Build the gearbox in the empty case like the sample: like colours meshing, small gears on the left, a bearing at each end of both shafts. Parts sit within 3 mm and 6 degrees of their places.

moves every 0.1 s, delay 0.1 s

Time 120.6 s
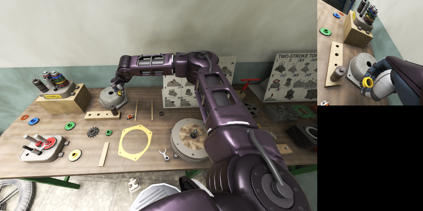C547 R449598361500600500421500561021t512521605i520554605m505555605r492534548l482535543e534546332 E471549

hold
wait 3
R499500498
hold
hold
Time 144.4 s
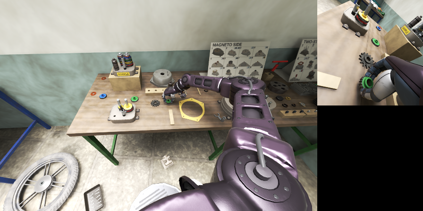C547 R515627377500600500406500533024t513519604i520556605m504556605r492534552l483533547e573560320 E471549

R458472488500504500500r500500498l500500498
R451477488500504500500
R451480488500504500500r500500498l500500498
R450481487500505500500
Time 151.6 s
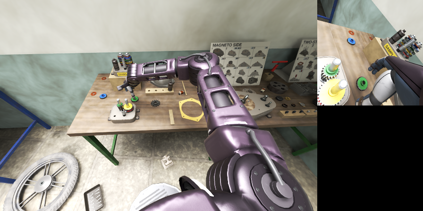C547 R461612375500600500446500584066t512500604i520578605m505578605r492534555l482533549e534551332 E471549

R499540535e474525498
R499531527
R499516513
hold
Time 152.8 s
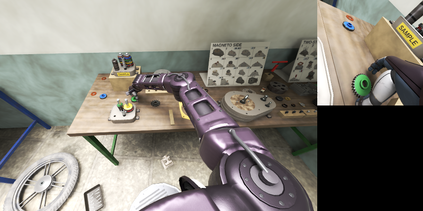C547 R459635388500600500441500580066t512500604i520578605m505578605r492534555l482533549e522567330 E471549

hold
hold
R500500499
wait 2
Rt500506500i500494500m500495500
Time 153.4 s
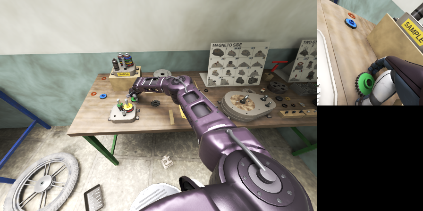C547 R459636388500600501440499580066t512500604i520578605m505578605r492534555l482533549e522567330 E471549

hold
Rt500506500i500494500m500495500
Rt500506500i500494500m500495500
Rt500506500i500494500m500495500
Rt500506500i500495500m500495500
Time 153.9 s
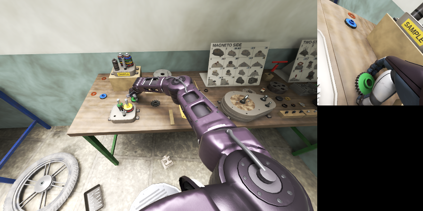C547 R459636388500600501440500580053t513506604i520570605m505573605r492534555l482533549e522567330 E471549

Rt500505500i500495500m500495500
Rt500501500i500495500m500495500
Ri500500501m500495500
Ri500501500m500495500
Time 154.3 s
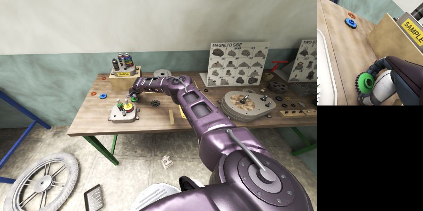C547 R459636388500600501440499580046t512508604i520566606m505566605r492534555l482533549e521567330 E471549

Rt500506500i500498500m500499500
Rt501518498i499493499m500495499r500500498l501500499
Rt502528495i499487498m500491497l501500498
Rt502529494i499486498m500488497r500500497
R500488497t502528494i499484497m499486496l500500498
R500467493500501500500r500500498l500500498
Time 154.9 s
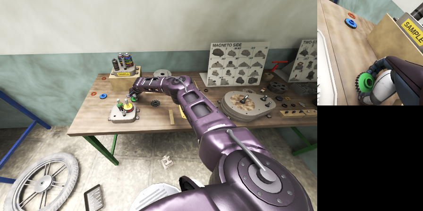C547 R459636388500600500440500580043t513511604i520566605m506566605r492534553l482533548e522566330 E471549

R501450484500503500500i498485497r500500498e522462508
R502448470500505500500t502529493r500500498l500500498e527461506
R503451461500506500500
R503453458500507500500r500500498l500501498
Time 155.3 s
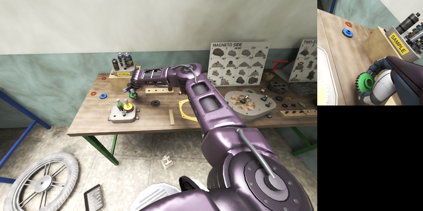C547 R460618380500600501444499583042t512511604i520565605m505566605r492533551l482533545e533552332 E471549

R503454458499507500500
R503455457499507499500e514469497
R502463465500505499500r500501499l500501499
R501481481
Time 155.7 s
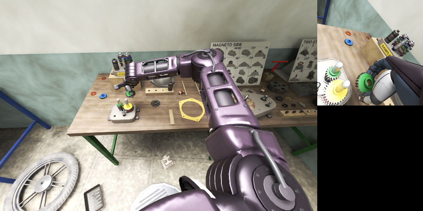C547 R461600364500600501452499588042t512511604i520565605m505566605r492533549l482534544e539541331 E471549

R500494494
R500499499499500500500
Rr500501499
R498500498
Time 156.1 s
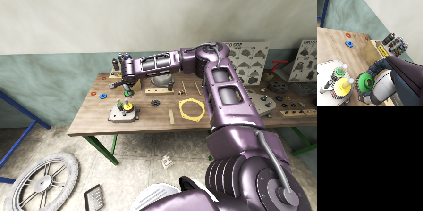C547 R462598361500600500453500588042t512511604i520565605m505566605r492534548l482535543e539540331 E471549

R490505494500501500500
R483510491
R484512492499501500500
R490511494r499501499
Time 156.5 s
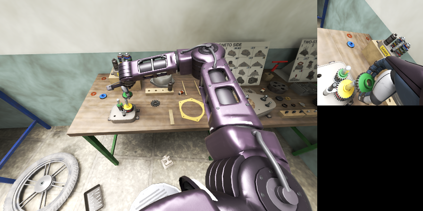C547 R457601359500600500454500589042t512511604i520565605m505566605r492535548l482535543e534542332 E471549

R495510496
R499509498
R500508499
R500507498
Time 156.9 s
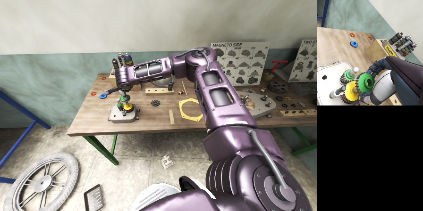C547 R456605358500600499455501589042t512511604i520565605m505566605r491536547l482535543e533545332 E471549

hold
R499500499
hold
hold
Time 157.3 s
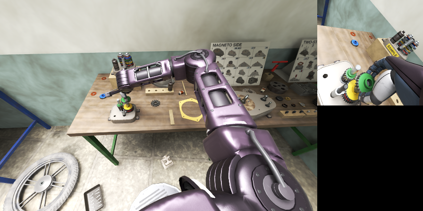C547 R456607358500600499454501589042t512511604i520565605m505566605r491536547l482535543e532546332 E471549

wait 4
R500498498
hold
hold
hold
R499507499
R499516499e498506500
R499522499
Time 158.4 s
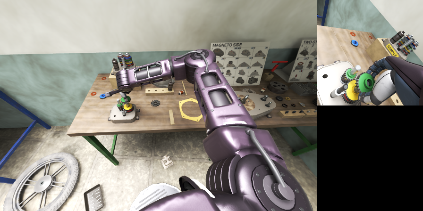C547 R455609359500600499455501589042t512511604i520565605m505566605r491536547l482535543e532547332 E471549

R499522499
R499517498
R500511498
R500506499
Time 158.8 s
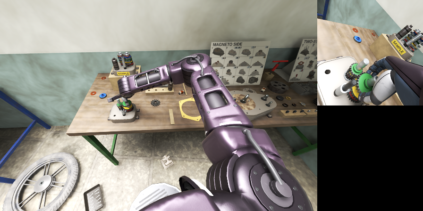C547 R455616358500600499455501589042t512511604i520565605m504566605r491536547l482535543e531550332 E471549

hold
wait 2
Rt501515498i499492499m501493499
Rt500499500i500499500m500499500
Rt500498500i500502500m500502500
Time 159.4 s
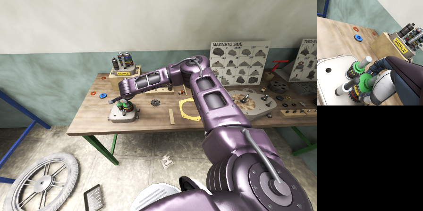C547 R455617359500600499455501589043t512510604i520565605m505566605r491536547l482535543e531551332 E471549

Rt500496500i500504500m499504500
Rt501493500i500510500m500510500r500500501l500500501
Rm500508500r501497503l501498503
Rt501497500i500506500m501505500r500498505l500499503
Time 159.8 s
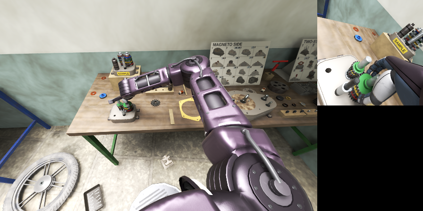C547 R455617359500600499455501589056t512504605i520572606m504572605r491536547l481535544e531551332 E471549

Ri500501500r500499503l501498505
R500496498t500502500r500500502
R500491498r500500502l501499503
R499480499
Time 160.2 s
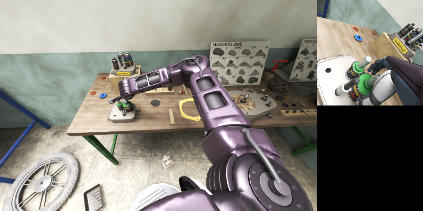C547 R455616358500600499454501589060t513503605i520575606m505575605r492534552l482533548e531550332 E471549

R499467499r500500502l500500501
R505461498501499500500r500500502l500500501e509477499
R515465496501497500500e520477498
R528476495500494500500r500500502
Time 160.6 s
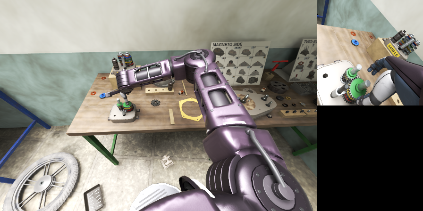C547 R457604358500600500454500589059t513504605i520575606m505575605r492534554l482533550e536542332 E471549

R540489494500491499500
R537496494500491500500
R520499495500495500500
hold
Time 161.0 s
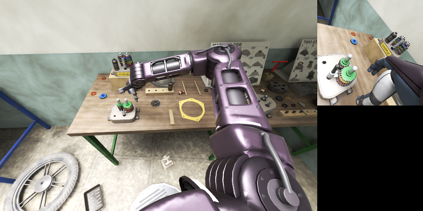C547 R470600357499600500445499583059t513504605i520575606m505575605r492534556l482533550e550541330 E471549

R498500499
hold
hold
hold
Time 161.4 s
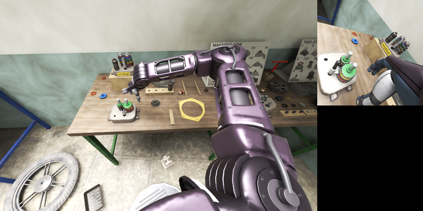C547 R471600356500600500444500583059t513504605i520575606m505575605r492534556l482533550e550541330 E472549

R500500499
R500500499
hold
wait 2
B500498493
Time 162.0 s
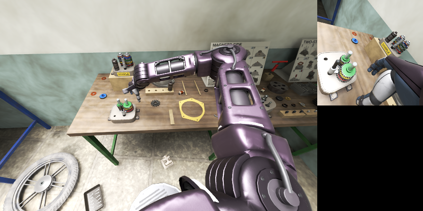C547 R471600356500600500444500583059t513504605i520575606m505575605r492534556l482533550e550541330 E471549

B499494481
B498489467
B497485455
B496483445
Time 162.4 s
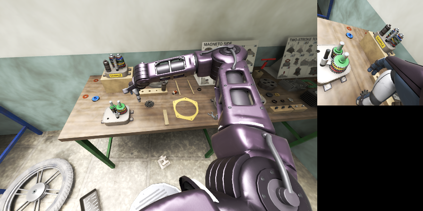C547 R471600357500600500444500583059t513504605i520575606m505575605r492534556l482533550e551541330 E472549

B496480437
B496478430
B495477426
B494477425
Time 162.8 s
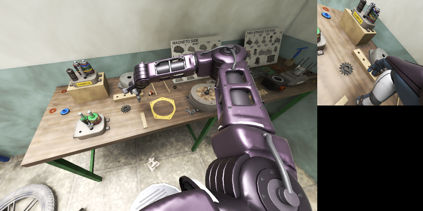C547 R471600356500600500444500583059t513504605i520575606m505575605r492534556l482533550e551541329 E472549

B495477426
B495478431
B496480437
B496483444
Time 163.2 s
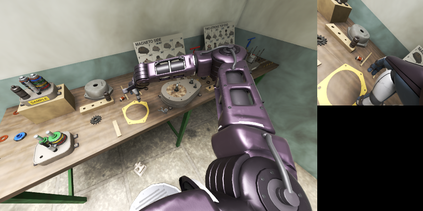C547 R471600356500600500444500583059t513504605i520575606m505575605r492534556l482533550e550541330 E471549

B497486454
B498489466
B499494480
hold
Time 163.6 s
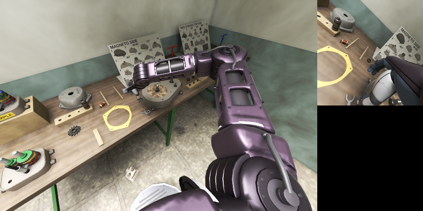C547 R470600356499600500444500583059t513504605i520575606m505575605r492534556l482533550e549541330 E471549

hold
hold
hold
hold
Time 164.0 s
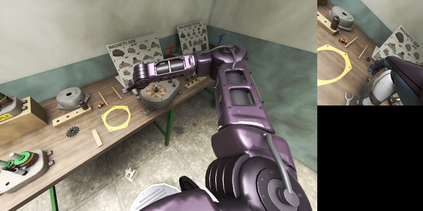C547 R471600356500600500444500583059t513504605i520575606m505575605r492534556l482533550e551541330 E472549

hold
hold
R501502498t500501500m500499500
R509514497500497500500t500512500i500489500m500488500
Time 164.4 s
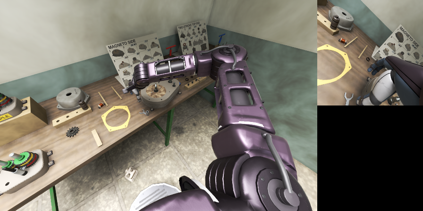C547 R471600356500600500444500583059t513504605i520575606m505575605r492534556l482533550e551542330 E471549

R518528497500495500500
R523536496500494500500t500511500i500490500m500489500
R523537495500493500500t500503500i500495500
R523538495500493500500t500499500i500498500m500499500
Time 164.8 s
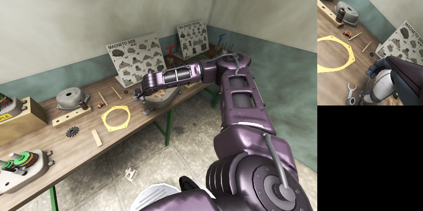C547 R479613355500600500438500578035t513516605i520563606m505563605r492534556l482533550e558549328 E471549

R522535496501494500500t500506499i499495499m500496499r500500499l500500499e516514494
R514522497501496500500t500502500i500499500m500499500r500501500l501500500e510507496
R505508498t501509499i499495499m500495499r500500499l500500499e505503498
R500501498t500499500i500502500m500501500r500500501l500500501
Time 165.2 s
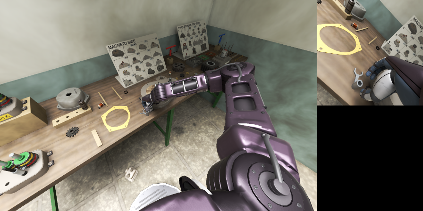C547 R485623355500600501433499574029t513519604i520560605m505560605r492534555l482533550e563553327 E471549

hold
hold
hold
hold
R498499499l500500499
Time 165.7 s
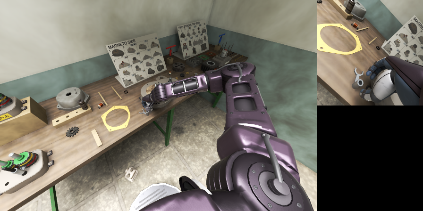C547 R485623354500600501433499574032t513517604i520562605m505561605r492534556l482533551e563553327 E471549

hold
hold
hold
R496510500
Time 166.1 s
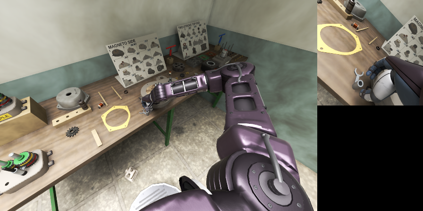C547 R485623354500600501433499574032t513517604i520562605m505561605r492534556l482533550e563553327 E471549

R494520500499500499500
R495522500
R497518500
R499511499
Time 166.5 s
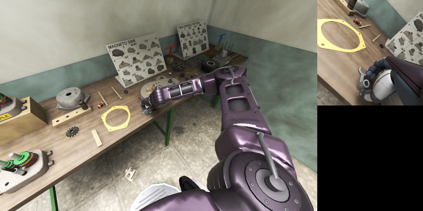C547 R483631355501600499433501574032t513517604i520562605m505561605r492534556l482533550e559557328 E471549

hold
hold
hold
Rt500505500i500495500m500496500
hold
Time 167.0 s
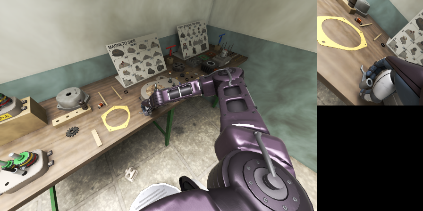C547 R483632355501600500433501574031t513518604i520561605m505561605r492534556l482533550e559558328 E471549

Rm500496500
Rt500504500i500495500m500496500
Rt500503500i500495500m500496500
Rt500504500m500496500
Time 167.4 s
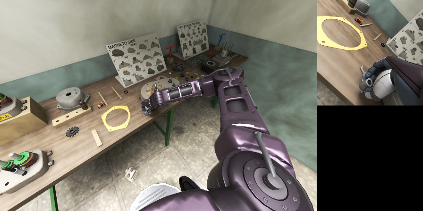C547 R483632355501600500433501574019t513523604i520555605m505555605r492534556l482533550e559558328 E471549

Ri500495500m500496500
Rt500504500i500495500m500496500
Rt500504500i500495500m500496500
Rt500499500i500495500m500501500
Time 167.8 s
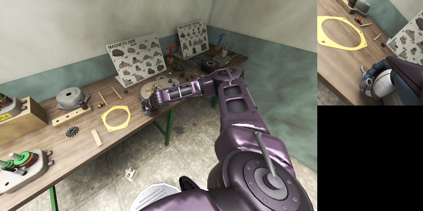C547 R483632355501600500433501574012t513526605i520550606m505551605r492534556l482533550e559558328 E471549

Rt500504499i500498499m500499499r500500499
Rt501510497i499496498m500496498r500500498l501500499
Rt501515496i499496498m500494498r500500497l501500498
Rt501511497m500496499
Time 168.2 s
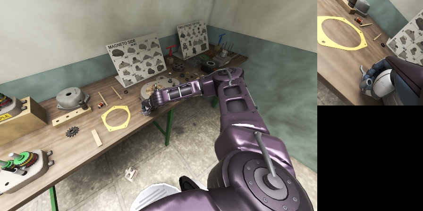C547 R483632355501600500433501574010t513527604i520549605m505551605r492534554l482533549e559558328 E471549

R498488498m499495498r500500497l501500498
R496467497i499495498l501500498
R487455493t501510497i499494498m500494498r500500498e499476502
R473458485500499500500t501511497m500494498r500500498l500500498e486478505
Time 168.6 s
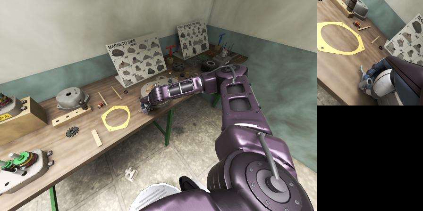C547 R481621354500600500433500574010t513528604i520549605m505551605r492534552l483533546e559552328 E471549

R461466479500498500500t501512496i498493498r500500498l500500498e473482508
R455470477500497500500t502514495m500493497r500500498e465483508
R454471477500497500500i498493497r500500498l500501498
R455471477500497500500r500501498
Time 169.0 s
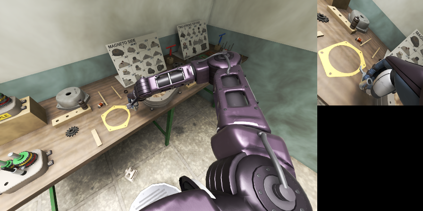C547 R465607345500600500431500572009t513528604i520549606m505551605r492533549l482533544e546544331 E471549

R455472476500497500500
R455472476
R455472476500498501500e458484498
R455473477500497501500e458482495
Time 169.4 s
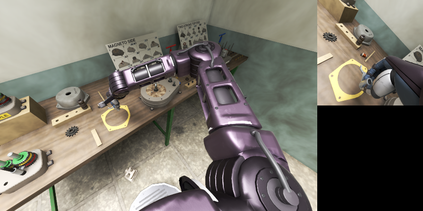C547 R447597336500600500428501570010t513528604i520549605m506551605r492534548l482534543e529539331 E471549

R465478482r499501499l500501500
R482488489501499500500
R496497496
hold
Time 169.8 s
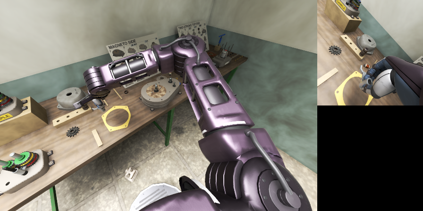C547 R438592332500600500427500568010t513528604i520549605m506551605r491535547l482535543e521536330 E472549

hold
hold
hold
B500503500
B498510500
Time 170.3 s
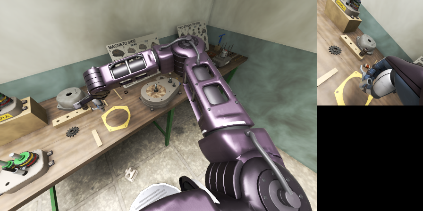C547 R438592332500600500427500568010t513528604i520549605m506551605r491535547l482535543e520536330 E471549

B496520501
B495531501
B493540501
B491548501
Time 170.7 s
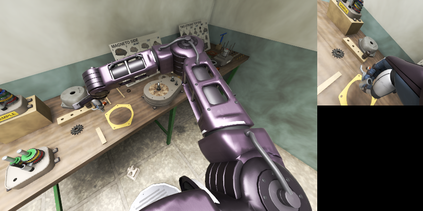C547 R437592331500600500427500568010t513528604i520549605m506551605r491535547l482535543e517536328 E471549

B490555501
B490560501
B489564502
B489566502
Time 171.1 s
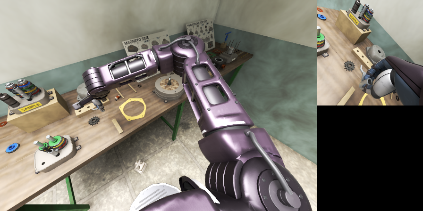C547 R437592331500600500427500568010t513528604i520549605m506551605r491535547l482535543e517536327 E471549

B489565502
R500499499 B489563501
B490558501
B491554501
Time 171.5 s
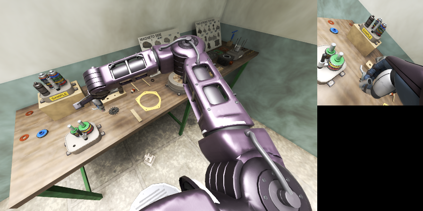C547 R438592332500600500427500568010t513528604i520549605m506551605r491535547l482535543e518536328 E472549

Rt501513496i499493498m499492496r500501499l500501499 B492546501
B493537501
B495529501
B497518501
